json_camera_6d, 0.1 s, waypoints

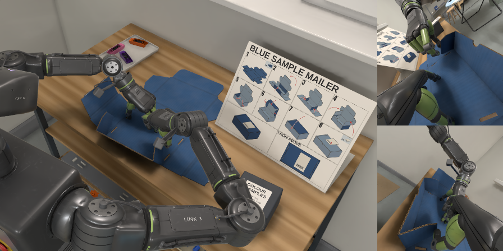R -102 34 1245, -17 53 83, -68 -68 29, 31, tips 16 15 107, 16 79 107, 6 44 74, -10 40 66, -21 39 60. L -153 -11 1354, 3 68 73, -87 -34 35, 96, tips 17 11 122, 24 -104 125, 6 -108 125, -10 -40 66, -21 -39 59. Base. Camera 999, 0 -68 -73
{"right": {"position": [-0.102, 0.034, 1.245], "rotation": [-0.717, 0.514, -0.471, -0.676, -0.677, 0.290], "gripper": 0.031, "thumb": [0.016, 0.015, 0.107], "index": [0.016, 0.079, 0.107], "middle": [0.006, 0.044, 0.074], "ring": [-0.010, 0.040, 0.066], "little": [-0.021, 0.039, 0.060]}, "left": {"position": [-0.153, -0.011, 1.354], "rotation": [-0.492, 0.648, -0.582, -0.870, -0.343, 0.354], "gripper": 0.096, "thumb": [0.017, 0.011, 0.122], "index": [0.024, -0.104, 0.125], "middle": [0.006, -0.108, 0.125], "ring": [-0.010, -0.040, 0.066], "little": [-0.021, -0.039, 0.059]}, "base": [0.000, 0.000, 0.000]}

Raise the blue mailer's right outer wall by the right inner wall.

{"right": {"position": [-0.038, 0.031, 1.193], "rotation": [-0.721, 0.511, -0.469, -0.672, -0.681, 0.291], "gripper": 0.030, "thumb": [0.016, 0.016, 0.107], "index": [0.016, 0.079, 0.107], "middle": [0.006, 0.043, 0.075], "ring": [-0.010, 0.040, 0.066], "little": [-0.021, 0.039, 0.060]}, "left": {"position": [-0.154, -0.005, 1.360], "rotation": [-0.492, 0.641, -0.589, -0.871, -0.361, 0.334], "gripper": 0.096, "thumb": [0.017, 0.007, 0.123], "index": [0.024, -0.106, 0.125], "middle": [0.005, -0.107, 0.126], "ring": [-0.010, -0.040, 0.065], "little": [-0.021, -0.039, 0.059]}, "base": [0.000, 0.000, 0.000]}
